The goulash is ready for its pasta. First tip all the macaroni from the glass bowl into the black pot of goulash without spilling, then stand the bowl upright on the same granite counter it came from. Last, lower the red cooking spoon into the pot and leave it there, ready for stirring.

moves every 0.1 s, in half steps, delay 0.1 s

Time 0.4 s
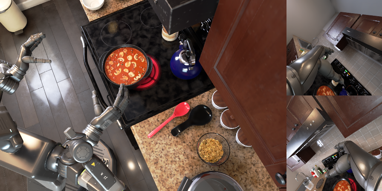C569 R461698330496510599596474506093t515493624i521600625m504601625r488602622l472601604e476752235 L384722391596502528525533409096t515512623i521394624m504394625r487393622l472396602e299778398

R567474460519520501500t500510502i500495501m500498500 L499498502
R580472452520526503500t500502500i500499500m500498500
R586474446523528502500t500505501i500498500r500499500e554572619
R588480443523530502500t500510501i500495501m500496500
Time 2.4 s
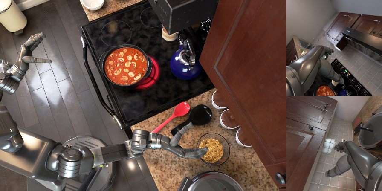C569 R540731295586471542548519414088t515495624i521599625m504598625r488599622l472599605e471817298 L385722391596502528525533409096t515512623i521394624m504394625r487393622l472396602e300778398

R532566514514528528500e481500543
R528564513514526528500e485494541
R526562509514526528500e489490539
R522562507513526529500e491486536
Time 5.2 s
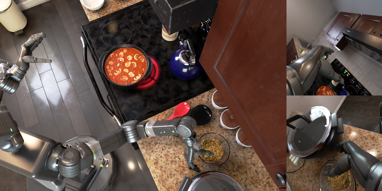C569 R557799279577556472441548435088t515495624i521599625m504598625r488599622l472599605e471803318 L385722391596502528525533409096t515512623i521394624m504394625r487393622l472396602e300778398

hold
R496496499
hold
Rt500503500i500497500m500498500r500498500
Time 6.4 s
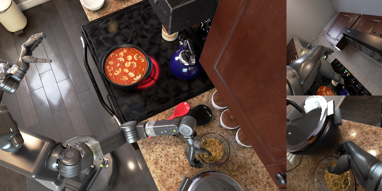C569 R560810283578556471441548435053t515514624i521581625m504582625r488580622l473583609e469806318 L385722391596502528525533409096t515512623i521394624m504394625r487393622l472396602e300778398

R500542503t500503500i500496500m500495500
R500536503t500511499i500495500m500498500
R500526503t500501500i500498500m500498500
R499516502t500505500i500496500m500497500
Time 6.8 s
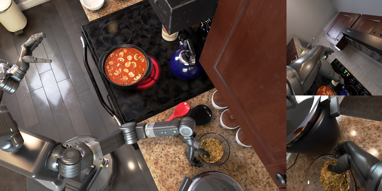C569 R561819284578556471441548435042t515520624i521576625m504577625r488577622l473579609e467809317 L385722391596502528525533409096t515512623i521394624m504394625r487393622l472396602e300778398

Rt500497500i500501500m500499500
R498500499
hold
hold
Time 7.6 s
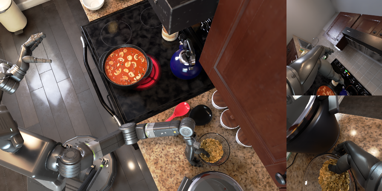C569 R561820284578556472441548435037t515521624i521573626m504572625r488574622l473575609e467810317 L385722391596502528525533409096t515512623i521394624m504394625r487393622l472396602e300778398

Rt500503500i500495500m500495500r500495500l500495500
Rt500503500i500495500m500495500r500495500l500495500
Rt500503500i500495500m500495500r500495500l500495500
Rt500503500i500494500m500495500r500495500l500495500
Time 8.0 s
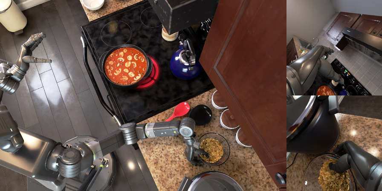C569 R561820284578556472441548435027t515524624i521567626m504567625r488568622l472569609e467810317 L385722391596502528525533409096t515512623i521394624m504394625r487393622l472396602e300778398

Rt500504500i500494500m500495500r500495500l500495500
Ri500494500m500495500r500495500l500495500
Rt500504500i500494500m500495500r500495500l500495500
Rt500504500i500494500m500495500r500495500l500495500
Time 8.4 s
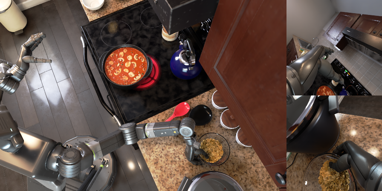C569 R561820284577556472441548435017t515528624i521560626m504561626r488562622l472563609e467810317 L385722391596502528525533409096t515512623i521394624m504394625r487393622l472396602e300778398

Rt500504500i500494499m500500499r500495500l500495500
Rt500504500i500498499r500499500l500495500
Rt500504500l500495500
Rt500504500l500495500
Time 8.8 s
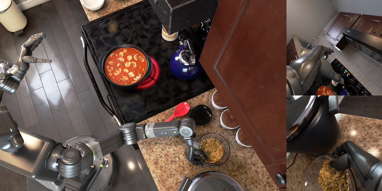C569 R561821284577556471441548435012t516532624i521557626m504561625r488560622l472558609e467810317 L385722391596502528525533409096t515512623i521394624m504394625r487393622l472396602e300778398

Rt499504500
Rt499505500i500499500m500501500
Rt501509497i500494498m500498499r500497499l501502500
Rt503521491i499487495m500494498r500495498
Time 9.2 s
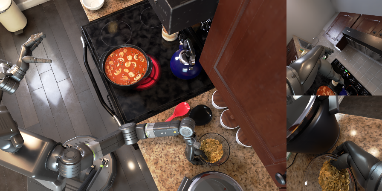C569 R561820284577557471441548435007t515538624i521558626m504562625r488560622l472554609e467810317 L385722391596502528525533409096t515512623i521394624m504394625r487393622l472396602e300778398

Rt503525488i499483493m500492497r500494498
Rt502515493i499486494m500495498r501494498l500501500
Rt502517492i499485493m500495498r501494498
Rt503520490i498483492m500494497r501493497
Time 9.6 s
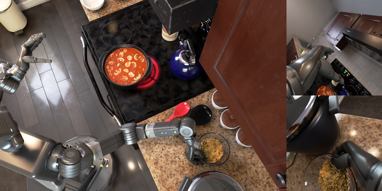C569 R561821284577557471441548435000t516542622i522556625m504559624r488559622l473556609e467810317 L385722391596502528525533409096t515512623i521394624m504394625r487393622l472396602e300778398

Rt503523488i498482492m501493497
hold
R497494500t503524488i498481491m501492497l500499500
R497486500e500490497 L497488498e534522495
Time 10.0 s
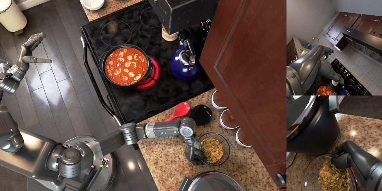C569 R561821284577557471441548435000t516543622i523555625m505559624r487558621l473556609e467810317 L385722391596502528525533409096t515512623i521394624m504394625r487393622l472396602e299778398

R497470498e500472497 L495472496e569540486
R497452498e499456494 L495454496e593540474
R495438496t504528486i497483493r501495498l500499500e502446494 L494444498e596526466
R495432496e502442494 L494440498e590510462
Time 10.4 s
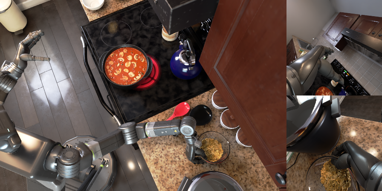C569 R561814284577557471441547435000t513541622i521553624m505559624r487562622l472557610e467803316 L385714391596502527525533409096t515512623i521394624m504394625r487393622l472396602e315784393

R494434498e501444496 L494446501e578502461
R494442501502500497500t507529485r501494498l502496499e501448496 L494452501e573498457
R496450502e499452494 L496460502e573502451
R497468500e499462494 L497474500e570510445
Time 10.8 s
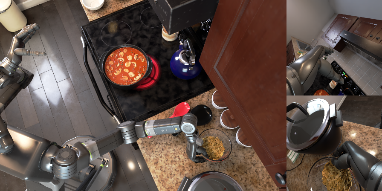C569 R561804284577557471441547435000t511541623i517553625m505558624r488562622l470557610e467795315 L385705391596502527525533409096t515512623i521394624m504394625r487393622l472396602e326784387

R497484498 Le557516455
R495494496504500498500
hold
hold
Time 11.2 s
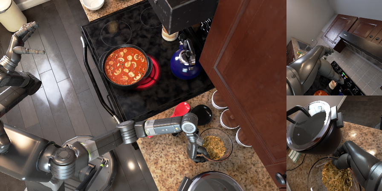C569 R561802284577557471441548435000t511541623i517553625m505558624r488562622l470557610e466791314 L385704391596502528525533409096t515512623i521394624m504394625r487393622l472396602e336787379

hold
hold
hold
hold
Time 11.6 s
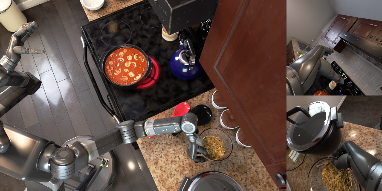C569 R561802284577557471441548435000t511541623i517553625m505558624r488562622l470557610e466791315 L385704391596502528525533409096t515512623i521394624m504394625r487393622l472396602e336786379

R491488506504496495500
R484482515505492496500t509530484r500494498
R473474530506484495500
R463468540506476495500
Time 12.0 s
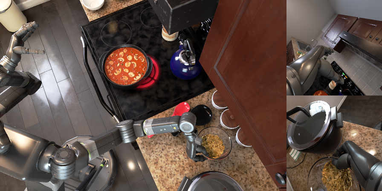C569 R559800287579556476445549433000t511541623i517553625m505559624r487562622l470557610e464792317 L385704391596502528525533409096t515512623i521394624m504394625r487393622l472396602e336786379

R453462555508468493500
R448458564506462495500
R447456570506460495500
R447460570505460496500
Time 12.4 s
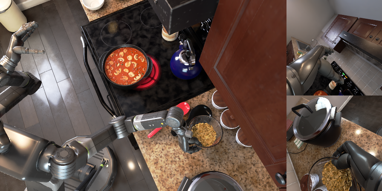C569 R550793300584554498464553423000t511541622i517553625m505559624r487562622l470557610e454797323 L385704392596502528525533409096t515512623i521394624m504394625r487393622l472396602e336786379

R445462572504458498500
R447464573501458498500
R445462576498460499500
R443464575496462499500e465506517
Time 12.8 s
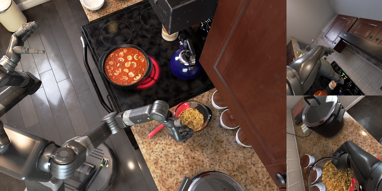C569 R540787316581554521487552416000t511541622i517553625m505559624r487562622l470557610e444799329 L385704391596502528525533409096t515512623i521394624m504394625r487393622l472396602e336786379

R442466576496460499500
R440470575493460500500
R439472577491460499500
R436474577490462497500t510530484i503484492m499493497l504495498
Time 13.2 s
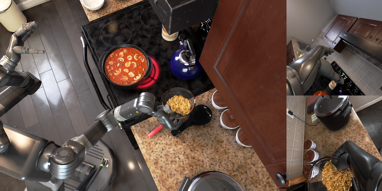C569 R529782333573556538511546412000t511541623i517553625m505558624r487562622l470557610e437801332 L385704391596502528525533409096t515512623i521394624m504394625r487393622l472396602e336786379

R437474576488462496500
R435474576486464495500
R435474576485464494500l503497499e481512496
R433478575485466494500e492518487
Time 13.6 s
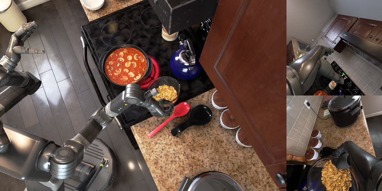C569 R516778349564559549535535413000t512541622i519553624m503559624r487562622l471557610e429803333 L385704392596502528525533409096t515512623i521394624m504394625r487393622l472396602e337786379

R434480570483466490500e491516489
R433480572481466489500e491512491
R438478568481470486500e503510490
R444478566479474485500e506504492
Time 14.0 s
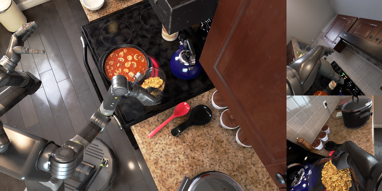C569 R504775364557562554555519419000t512541622i519553624m503559624r487562622l471557610e428806330 L385703391596502528525533409096t515512623i521394624m504394625r487393622l472396602e337786379

R456480560477478481500
R466478557475482480500
R476480554475486477500
R478480553473488476500
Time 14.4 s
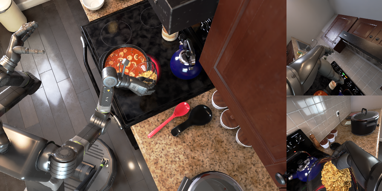C569 R497772376560563550567496425000t512541622i519553624m503559624r487562622l471557610e429807330 L385704391596502528525533409096t515512623i521394624m504394625r487393622l472396602e337786379

R479482552474488474500
R476484550474488474500
R475486548476490472500
R473486547474490471500i501485493m501492497l501498499
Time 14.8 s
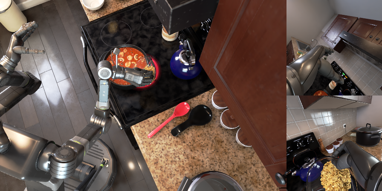C569 R494770386568560542569469434000t512541622i519553624m503558624r487561622l472556609e430807330 L385704391596502528525533409096t515512623i521394624m504394625r487393622l472396602e337786379

R473484544474490471500
R473484540474492471500
R471486536477494471500e514496498
R472488534475494470500e518496496
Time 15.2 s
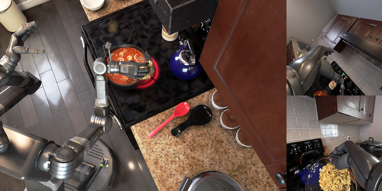C569 R490768395577553536563444446000t512541623i523551624m504558624r487560622l472555609e431806329 L385704392596502528525533409096t515512623i521394624m504394625r487393622l472396602e337786379

R471490533475492470500e532492494
R470492530475492470500e533492492
R471494526476494472500e525494493
R472496524476494472500
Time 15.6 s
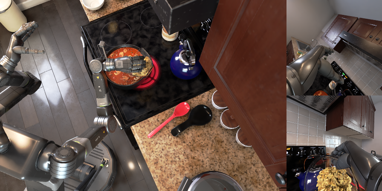C569 R485768401585542531551424460000t513541623i524552624m504557624r487559622l472554609e437805327 L385704391596502528525533409096t515512623i521394624m504394625r487393622l472396602e337786379

R473494523477494473500
R476496520479494475500
R479492515481498479500i496485493
R482494511483498480500
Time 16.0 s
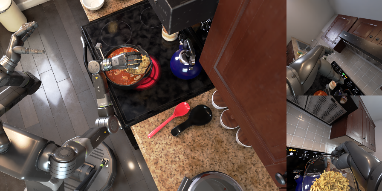C569 R481767406591531528538411474000t514541623i524552624m504556624r487557621l472554609e439806326 L385704391596502528525533409096t515512623i521394624m504394625r487393622l472396602e337786379

R483492510486498482500t508530484i496483492
R482494507486498482500
R483494510483500483500i497482491r500500501
R483496510483500483500i500483492m501496498r500498500
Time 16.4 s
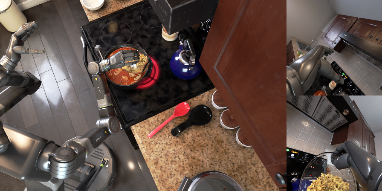C569 R479767408594523526527405484000t513541622i519554625m504555623r488557621l472554609e440806325 L385704391596502528525533409096t515512623i521394624m504394625r487393622l472396602e337786379

R483494510483498483500
R484494508483498483500m500498499r500497499
R485496507486498485500
R486496505488498486500t507530484i499482491r500498499
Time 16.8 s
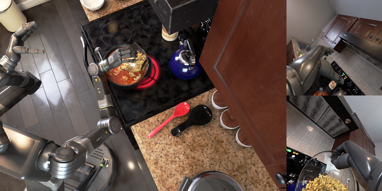C569 R476766410596516524518402494000t514541623i521554625m504555624r488554620l472554609e441806324 L385704392596502528525533409096t515512623i521394624m504394625r487393622l472396602e337786379

R489496505493498490500
R492494501495500494500e496504499
hold
R497496498498500499500
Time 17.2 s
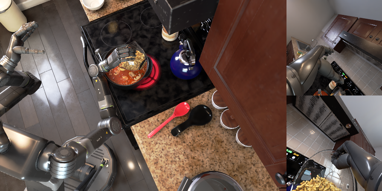C569 R475766411596511524512401500000t513542622i516555625m504555623r488553620l472554609e441806324 L385704392596502528525533409096t515512623i521394624m504394625r487393622l472396602e337786379

R497496498
hold
R497494498
hold
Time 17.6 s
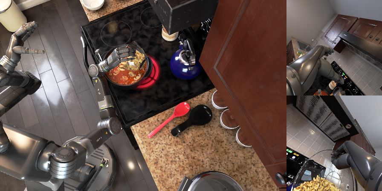C569 R475766411596511524512401500000t513542622i516555625m504555623r488553620l472554609e441806324 L385704391596502528525533409096t515512623i521394624m504394625r487393622l472396602e337786379

R496494499498500499500
R494492501496500495500
R490492503494500491500
R486490505491500489500
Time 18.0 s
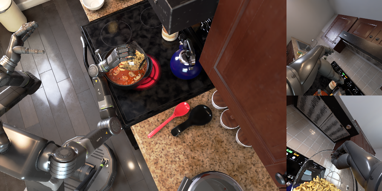C569 R475766411597510524510400501000t513542622i517555625m504555623r488553620l472554609e441806324 L385704391596502528525533409096t515512623i521394624m504394625r487393622l472396602e337786379

R484490508488498486500t507529484
R483490510486498485500
R484490508487498483500
R482492507487498483500
